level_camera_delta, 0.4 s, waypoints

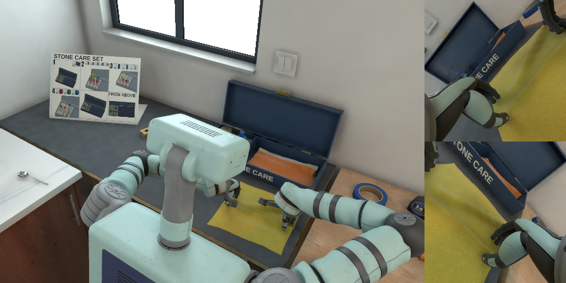R 265 834 738, -6 99 -8, 53 10 84, 31, tips 13 19 104, 18 64 106, 3 60 105. L 93 834 841, 6 99 11, -53 13 -84, 30, tips 12 -17 104, 18 -61 105, 4 -60 105. Base. Camera 849, 2 57 82, 100 -3 0

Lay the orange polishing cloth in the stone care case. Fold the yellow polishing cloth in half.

R496502492499500500487t501508499i500494498m500496499 L505501509500500500499t501499501i500500500m500500500 B500500500
